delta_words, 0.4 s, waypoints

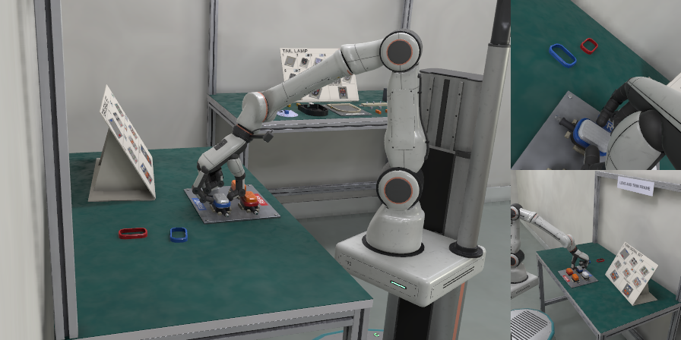R -70 633 1636, 8 100 2, -95 8 -31, 21, tips 24 37 155, 24 96 156, 9 64 89, -14 60 80, -31 60 72. Base. Camera 1459, 1 31 95, 100 -4 0

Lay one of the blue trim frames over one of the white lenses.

R right 0 open 4t500497500i500503500m500499500r500500500l501500500 B500500500
